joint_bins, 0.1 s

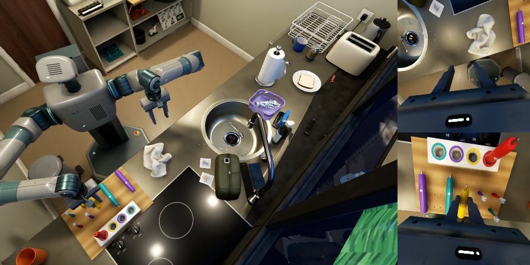R joints 115 31 -99 100 -71 89 -126, 599 -134 988, 6 1 -100, 23 -97 1, 25. L joints 133 59 -88 121 126 -109 73, 407 310 1118, 9 1 -100, 8 -100 0, 60. Torso joints 555. Base. Camera 996 142 2065, -39 27 -88, 51 86 4

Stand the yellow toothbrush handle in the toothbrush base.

130 134 128 142 110 118 140 0 128 128 128 128 128 128 128 119 128 128 128 128
